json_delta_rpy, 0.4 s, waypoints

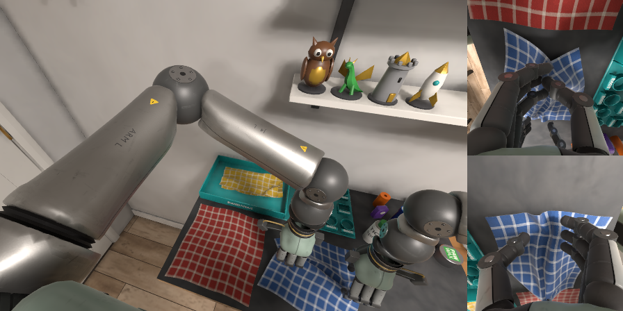R 379 -227 47, -3 0 -100, -100 0 3, 47, tips 0 -33 145, 23 31 146, 0 31 147, -23 31 146. L 383 -53 78, -2 0 -100, 100 0 -2, 0, tips 0 4 142, 23 0 143, 0 -11 147, -23 0 144. Base. Camera 134 23 650, 69 22 -69, 31 -95 0

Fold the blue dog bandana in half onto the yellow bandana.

{"right": {"position": {"x": 0.1, "y": 0.0, "z": 0.0}, "thumb": {"thumb_x": 0.0, "thumb_y": -0.6, "thumb_z": 0.0}, "index": {"index_x": 0.0, "index_y": 0.8, "index_z": -0.2}, "middle": {"middle_x": 0.0, "middle_y": 0.1, "middle_z": -0.1}, "ring": {"ring_x": 0.0, "ring_y": 0.1, "ring_z": -0.1}}, "left": {"position": {"x": -0.2, "y": -0.3, "z": 1.5}, "thumb": {"thumb_x": 0.0, "thumb_y": -9.4, "thumb_z": -5.3}, "index": {"index_x": 0.0, "index_y": -0.2, "index_z": 0.0}, "middle": {"middle_x": 0.0, "middle_y": 11.2, "middle_z": -4.3}, "ring": {"ring_x": 0.0, "ring_y": -0.1, "ring_z": -0.1}}, "base": {"forward": 0.1, "left": 0.0, "turn_left": 0.0}}
